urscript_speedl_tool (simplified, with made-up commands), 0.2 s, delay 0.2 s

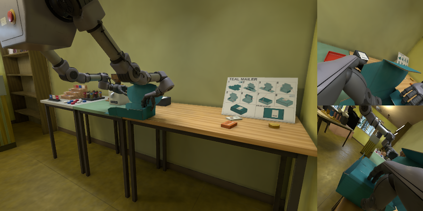R -82 257 1114, -21 97 14, -83 -25 50, 51, tips 15 14 124, 23 80 126, 5 79 125, -14 80 121, -35 81 109. L -249 174 1318, 71 41 -57, -63 1 -78, 70, tips 15 -4 124, 24 -89 125, 5 -90 125, -15 -90 121, -36 -86 110. Base. Camera 1110, 0 21 98, 100 2 0

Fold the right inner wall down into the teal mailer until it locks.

right: speedl(in_tool([0.000, 0.000, 0.000, 0.00, 0.00, 0.00]), a=5)
right: rq_move(122)
right: set_thumb([0.000, 0.000, 0.000])
right: set_index([0.000, 0.000, 0.000])
right: set_middle([0.000, 0.000, 0.000])
right: set_ring([0.000, 0.000, 0.000])
right: set_little([0.000, 0.000, 0.000])
left: speedl(in_tool([0.007, 0.048, 0.006, 0.00, 0.00, 0.00]), a=5)
left: rq_move(68)
left: set_thumb([0.000, 0.000, 0.000])
left: set_index([0.000, 0.000, 0.000])
left: set_middle([0.000, 0.000, 0.000])
left: set_ring([0.000, 0.000, 0.000])
left: set_little([0.000, 0.000, 0.000])
set_base([0.000, 0.000, 0.00])
